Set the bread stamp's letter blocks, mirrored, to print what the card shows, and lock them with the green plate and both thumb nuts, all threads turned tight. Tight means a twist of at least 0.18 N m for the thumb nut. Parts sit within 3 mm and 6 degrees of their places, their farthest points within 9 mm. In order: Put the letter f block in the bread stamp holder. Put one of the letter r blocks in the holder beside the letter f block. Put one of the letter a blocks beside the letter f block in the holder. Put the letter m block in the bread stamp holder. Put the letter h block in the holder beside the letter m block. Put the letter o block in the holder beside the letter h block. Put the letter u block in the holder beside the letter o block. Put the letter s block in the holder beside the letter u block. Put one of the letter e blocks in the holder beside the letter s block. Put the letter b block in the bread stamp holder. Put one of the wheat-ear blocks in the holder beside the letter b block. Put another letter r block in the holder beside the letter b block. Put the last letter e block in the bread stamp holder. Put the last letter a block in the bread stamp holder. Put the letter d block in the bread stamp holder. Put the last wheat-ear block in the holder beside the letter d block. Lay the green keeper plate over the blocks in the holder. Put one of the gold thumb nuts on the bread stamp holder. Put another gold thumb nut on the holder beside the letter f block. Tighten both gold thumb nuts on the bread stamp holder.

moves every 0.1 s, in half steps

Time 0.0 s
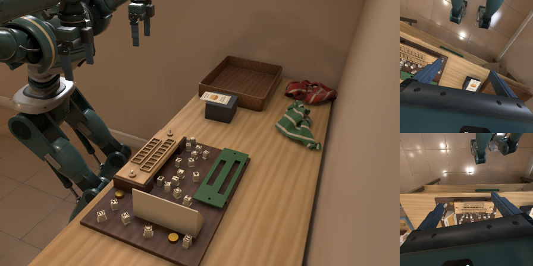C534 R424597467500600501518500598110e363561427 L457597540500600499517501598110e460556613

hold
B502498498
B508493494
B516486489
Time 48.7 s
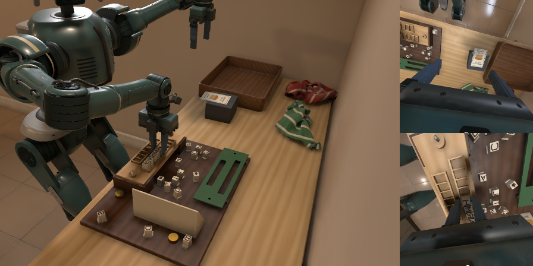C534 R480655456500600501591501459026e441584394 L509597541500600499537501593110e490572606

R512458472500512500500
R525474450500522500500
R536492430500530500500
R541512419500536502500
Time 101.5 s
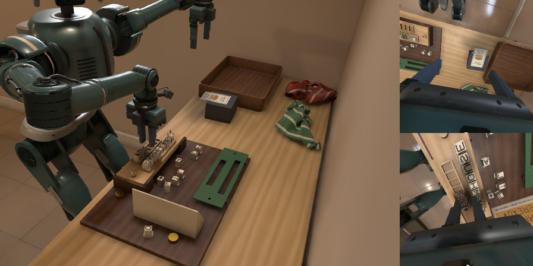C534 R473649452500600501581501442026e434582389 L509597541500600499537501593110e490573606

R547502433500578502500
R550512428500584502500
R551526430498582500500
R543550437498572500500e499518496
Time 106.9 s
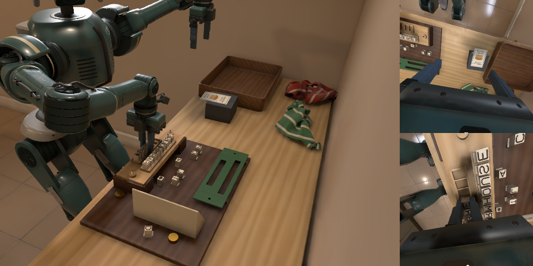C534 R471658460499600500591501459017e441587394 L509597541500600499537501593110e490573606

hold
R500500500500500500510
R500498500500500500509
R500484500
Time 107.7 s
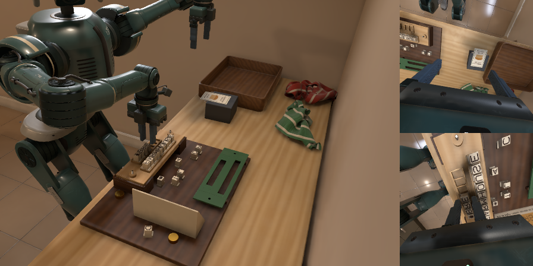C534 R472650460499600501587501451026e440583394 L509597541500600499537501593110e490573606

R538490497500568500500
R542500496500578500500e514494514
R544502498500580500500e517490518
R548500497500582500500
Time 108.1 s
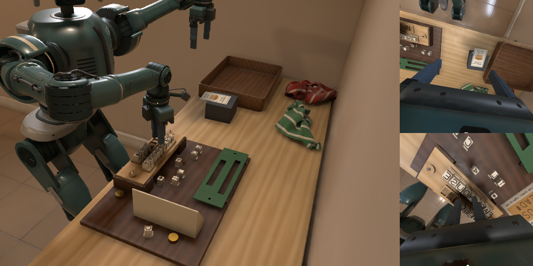C534 R481649459499600501548501412026e443581397 L509597541500600500537501593110e490573606

R548502497500584500500
R546512495500586500500
R544526496500582500500
R540550496500572498500
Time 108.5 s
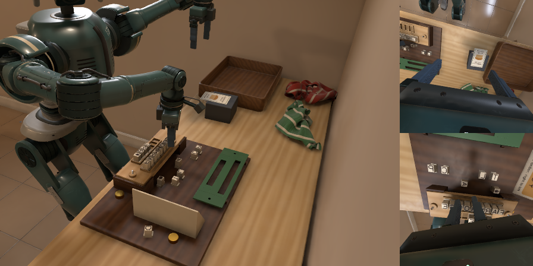C534 R491652459499600501486501401026e447582400 L509597541500600500537501593110e490573606

R532568499500558498500
R520562499500536500500
R510544499500516500500
R502524500
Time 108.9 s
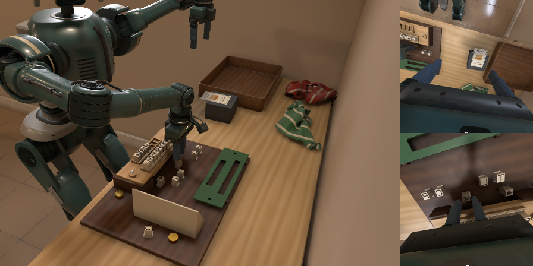C534 R496664458499600501458500409026e450589403 L509597541500600499537501593110e490573606

hold
hold
hold
hold
R500516500e503498504
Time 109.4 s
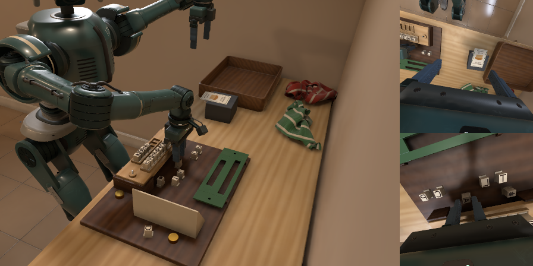C534 R496665458499600501458500409026e450590403 L509597541500600499537501593110e490573606

R500532500e505510505
R500528500
R500516500
R500508500
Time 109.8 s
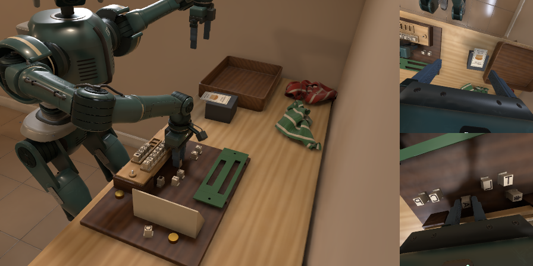C534 R496670458499600501458500409026e451592404 L509597541500600499537501593110e490573606

hold
hold
R500500500500500500474
hold
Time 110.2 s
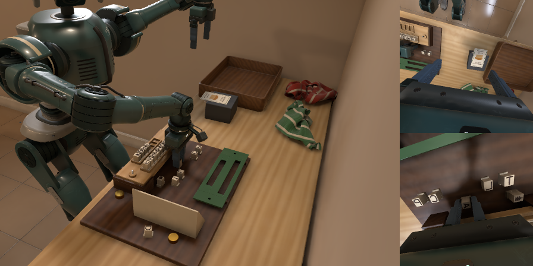C534 R496671458499600501458500409020e451592404 L509597541500600499537501593110e490573606

hold
hold
hold
hold
R500482500
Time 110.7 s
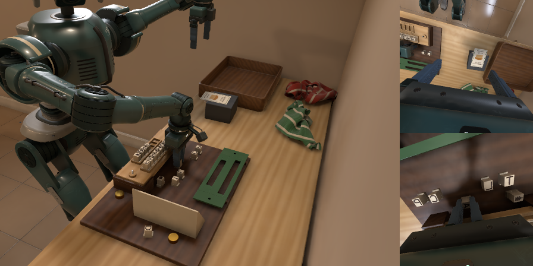C534 R496671458499600501458500409017e451592404 L509597541500600499537501593110e490573606

R502462500
R500440500500498500500
R494426501500492500500
R484422504500472502500
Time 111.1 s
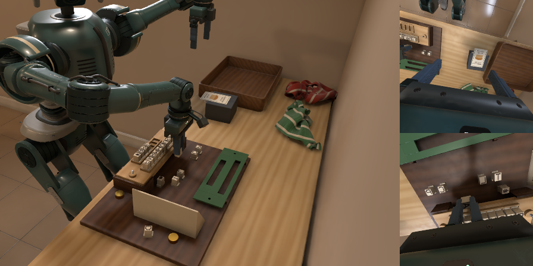C534 R496659458499600501460501408017e449586403 L509597541500600499537501593110e490573606

R475428508502452502500
R467450511502434502500
R459474512503422504500
R457492512501418506500
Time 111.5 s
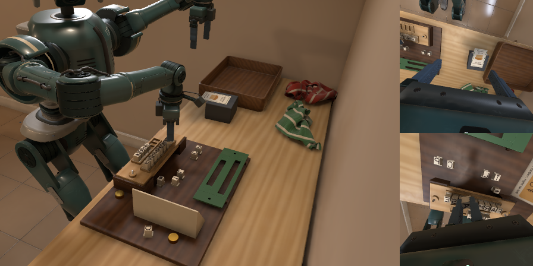C534 R489647461497600502506502400017e446581400 L509597541500600499537501593110e490573606

R455498513501416504500
R457502512501416504500e497498496
R457502512501416504500
R459502512499420504500
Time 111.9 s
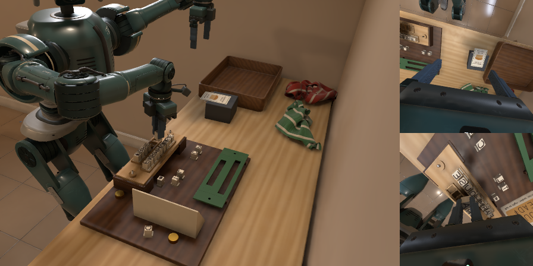C534 R478647464494600500570504429017e446581400 L509597541500600499537501593110e490572606

R461504510499426504500
R473508508501444504500
R482510505500466502500
R492508503500482500500
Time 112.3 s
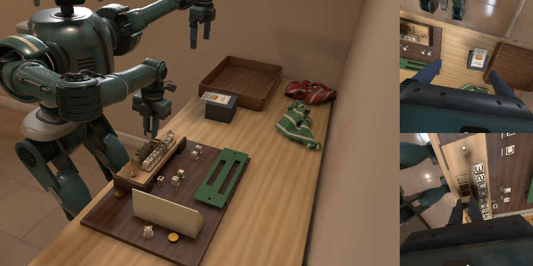C534 R473649465493600497591505459017e446583400 L509597541500600499537501593110e490572606

hold
hold
R500500500
R500502500
R498518500
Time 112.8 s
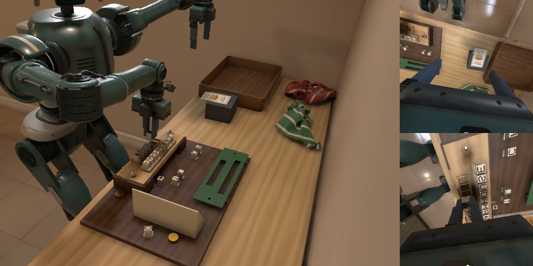C534 R473650465493600497591505459017e446583400 L509597541500600499537501593110e490572606

R498532498
R500534498
R500524500
R502514502
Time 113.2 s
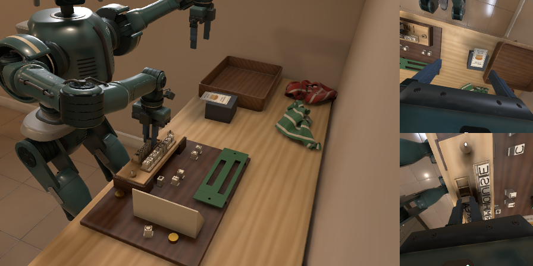C534 R472656465493600497591505459017e447587400 L509597541500600499537501593110e490572606

R505506503
R504504501502500498500
R500506500503500495500
R500510498505500491500
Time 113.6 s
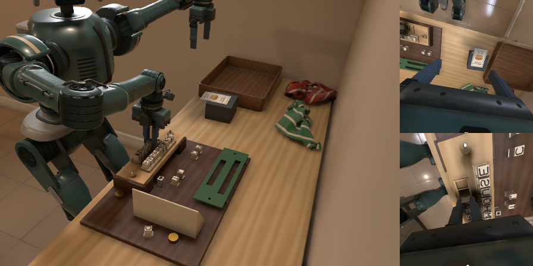C534 R473658465496600498591503459017e447588399 L509597541500600499537501593110e490572606

R498510498505500491500
hold
hold
hold
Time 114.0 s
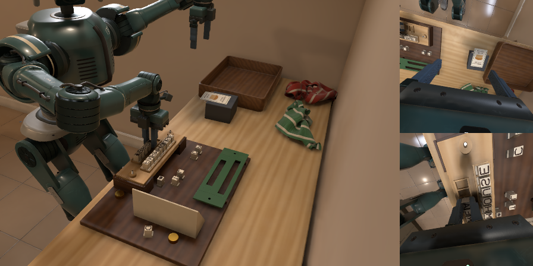C534 R473658465499600500591501459017e445588398 L509597541500600499537501593110e490572606

R500500500500500500510
R500498500500500500509
R500482500
R500464498500502500500
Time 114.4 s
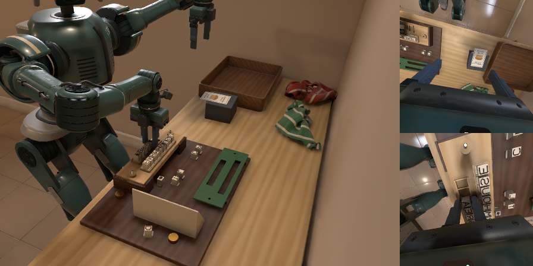C534 R473656465499600500591501459026e445588398 L509597541500600499537501593110e490572606

R500448488500512500500
R502440473500526500500e473462482
R505456451500548500500
R506480432500568500500
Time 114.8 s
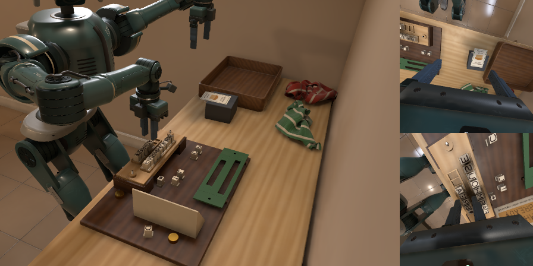C534 R473646457499600501577501436026e439581394 L509597541500600499537501593110e490573606

R509494420500580500500
R508498418498584500500
R508500418498584500500
R508502416500584500500e445498472
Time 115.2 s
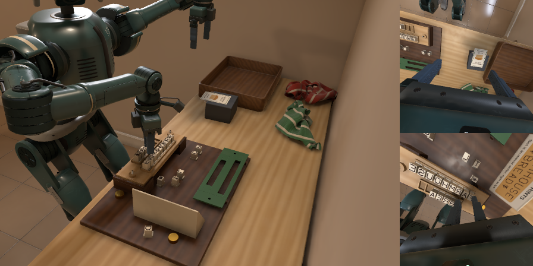C534 R475645439499600501524501403026e427582385 L509597541500600499537501593110e490573606

R506502416500584500500
R506500418500584500500
R508498418498584500500
R508500418498584500500
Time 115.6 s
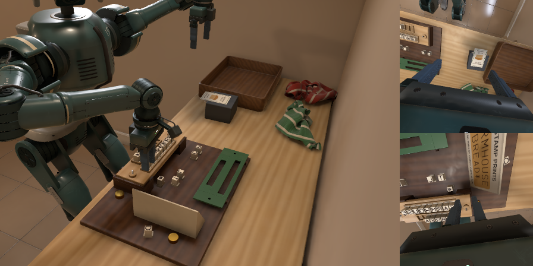C534 R477645421499600501461501408026e417583380 L509597541500600499537501593110e490573606

R508500418498582500500
R508500416500582500500e468500490
R508500418500584500500e471496492
R508500418498584500500
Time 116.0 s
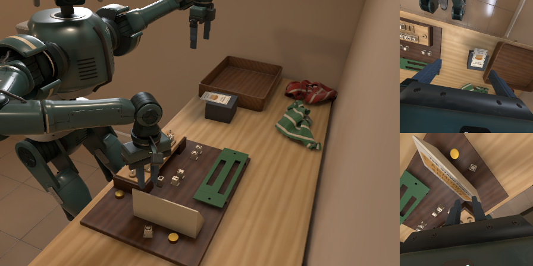C534 R478645403499600502414500449026e410583378 L509597541500600499537501593110e490573606

R507502420498580500500
R508506426498574498500
R504524445498556500500
R503546467500534500500
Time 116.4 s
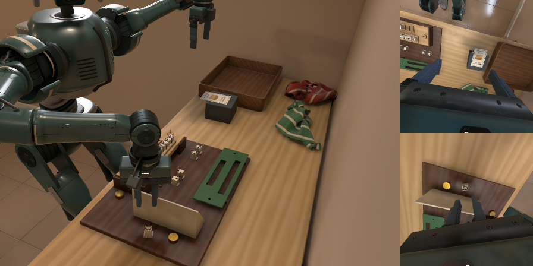C534 R479648390499600502400499492026e407585377 L509597541500600499537501593110e490573606

R502566484500516500500
R499574494
R500564500
R502546502e506508501
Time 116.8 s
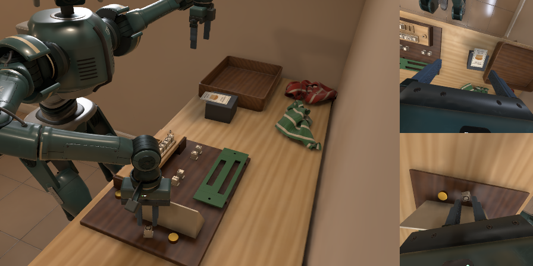C534 R480663387499600502400499500026e408590377 L509597541500600499537501593110e490573606

R500524502
hold
R500500500
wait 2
R500502500500500498500
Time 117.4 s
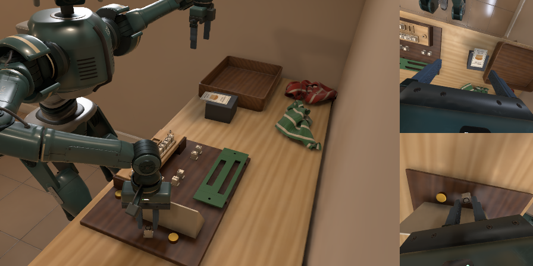C534 R480665387499600501400499499026e409590377 L509597541500600499537501593110e490573606

R500506502500502498500
R500516500
R500526500
R500524500
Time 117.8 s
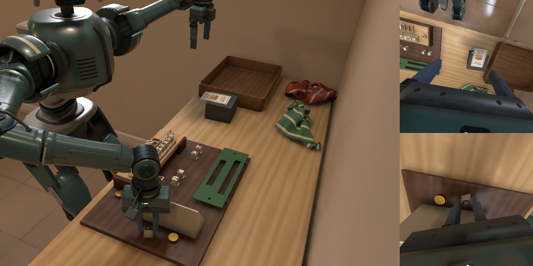C534 R480669387500600501400500500026e409591377 L509597541500600499537501593110e490573606

R500514500
R500506500
hold
hold
R500500500500500500474
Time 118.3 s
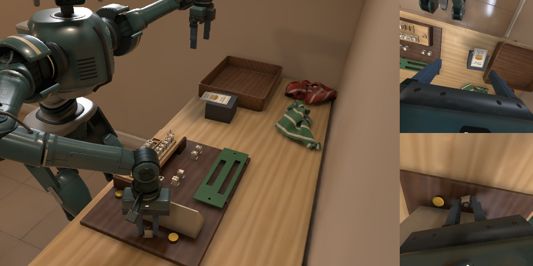C534 R480671387500600501400500500026e410592377 L509597541500600499537501593110e490573606

hold
hold
hold
hold
hold
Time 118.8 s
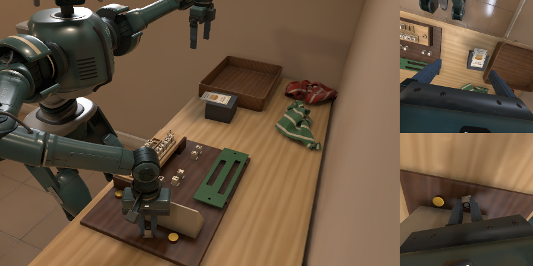C534 R480671387500600501400500500017e410592377 L509597541500600499537501593110e490573606

R500482500
R500462500
R500440500
R498426500
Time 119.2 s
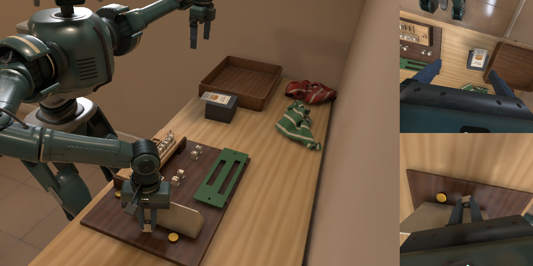C534 R480663388500600501400500500017e408590377 L509597541500600499537501593110e490573606

R498418502500498500500
R499420510500490500500
R501422532500470500500
R498434555502448500500e507474505
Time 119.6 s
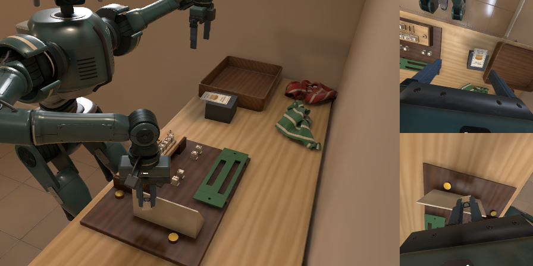C534 R479647389501600502400501494017e406585377 L509597541500600500537501593110e490573606

R495458576502430500500e513478506
R494482588502416500500e521488507
R495496594502412502500e532492510
R494500596504410501500
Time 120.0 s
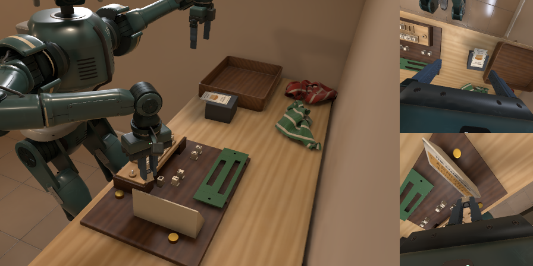C534 R478640409500600503424502436017e411581378 L509597541500600500537501593110e490573606

R494500596504410501500
R493500594502412502500
R493500594502410502500
R495500594502410502500e556492526
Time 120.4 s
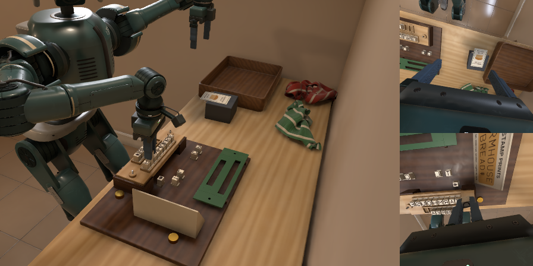C534 R477639427497600504473503404017e421581382 L509597541500600500537501593110e490573606

R495502592502412502500e561488534
R493500592502410502500
R493500594502410502500
R493504594500410502500
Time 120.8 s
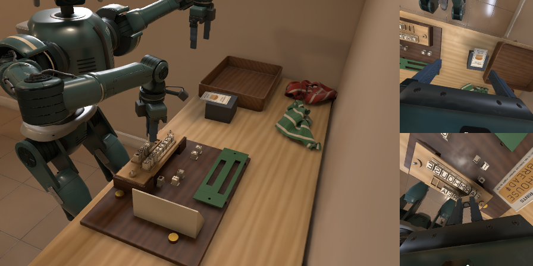C534 R476639450494600502548504412017e435579390 L509597541500600500537501593110e490573606

R494518588500416502500
R496536581501420504500
R499544561500440502500
R498540539500462500500
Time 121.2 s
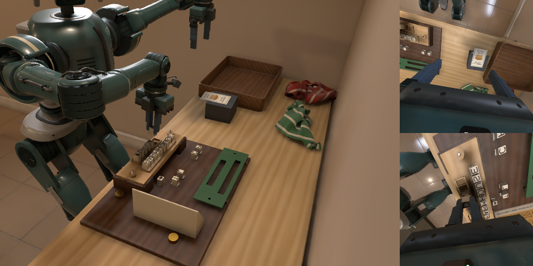C534 R475646467492600497588505452017e448583402 L509597541500600500537501593110e490573606

R499524518500482500500
hold
hold
hold
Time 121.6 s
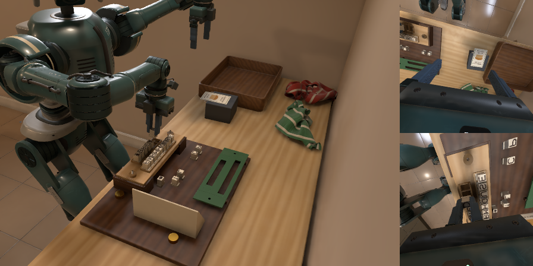C534 R475649470493600497591505459017e450584404 L509597541500600499537501593110e490573606

R500516498
R498532498
R498534498
R500526500
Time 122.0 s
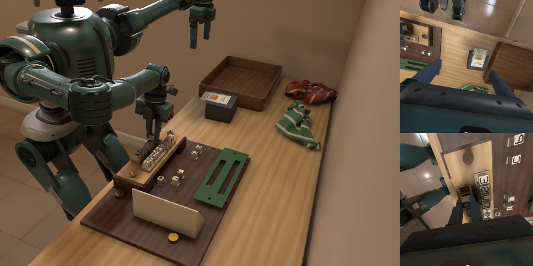C534 R474655469493600496591505459017e450587404 L509597541500600499537501593110e490573606

R504514501
R505506503
R502504502502500498500
R502506500505500493500
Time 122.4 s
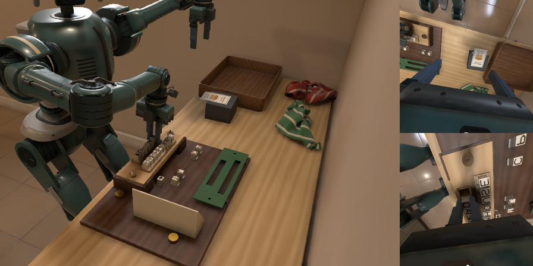C534 R475657470494600497591505459017e451588404 L509597541500600499537501593110e490573606

R500510498507500491500
R500510498505500491500
R500506498503500493500
hold
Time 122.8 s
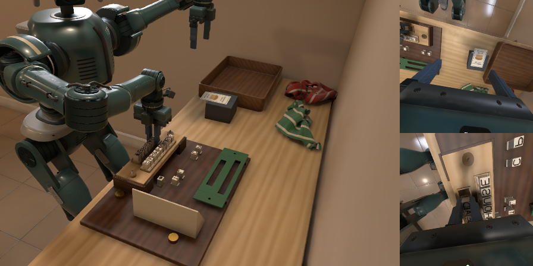C534 R475658469499600500591501459017e448590401 L509597541500600499537501593110e490573606

R500502500
hold
R500502500500500500510
R500502500500500500509
R500498500
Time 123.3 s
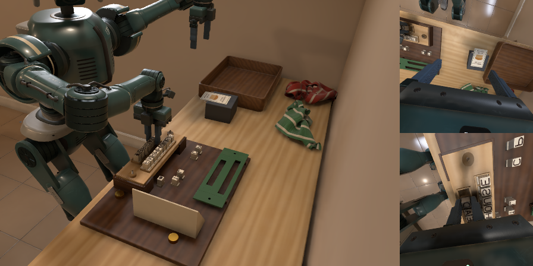C534 R475658469499600500591501459022e448590401 L509597541500600499537501593110e490573606

R500482500e498482498
R500464498500498500500
R503454490500488500500
R507456479500472500500
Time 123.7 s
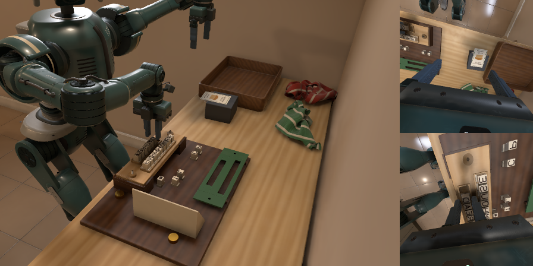C534 R475652469499600501593501463026e447585400 L509597541500600499537501593110e490573606

R510474460500448500500
R514492443500426500500
R517498435500414500500
R519500433500410500500
